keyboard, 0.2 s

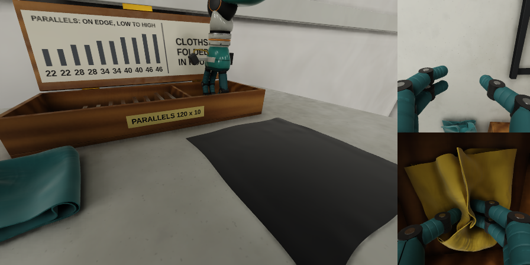R 48 133 499, -4 100 5, -42 -6 91, 11, tips 0 -12 141, 12 16 144, -12 17 144. L -493 14 10, -1 100 1, -43 -1 90, 44, tips 0 31 146, 12 -30 147, -12 -30 146. Base. Head -25 26. Camera 160, 0 44 90, 100 0 0

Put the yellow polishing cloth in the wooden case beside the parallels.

R> r8 z4 middle 0 2 0 L> x1
